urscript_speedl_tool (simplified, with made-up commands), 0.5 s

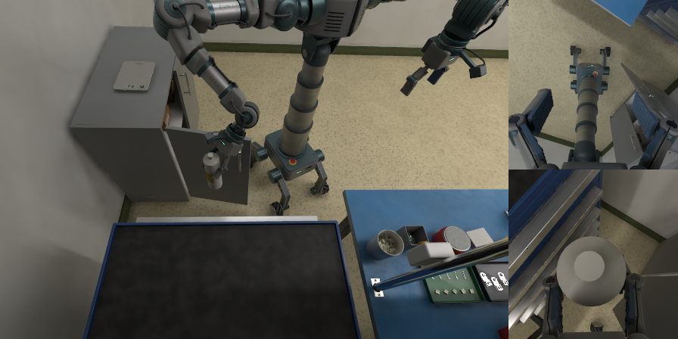R -107 733 448, -52 74 -42, -63 0 78, 48. L 489 492 589, 0 100 0, -88 0 -47, 96. Base. Camera 1735, 4 85 52, 100 -5 0

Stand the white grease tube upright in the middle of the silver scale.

right: speedl(in_tool([0.000, -0.001, 0.002, 0.00, 0.00, 0.00]), a=5)
right: rq_move(142)
left: speedl(in_tool([0.001, 0.002, 0.001, 0.00, 0.00, 0.00]), a=5)
left: rq_move(0)
set_base([-0.068, 0.019, -0.164])
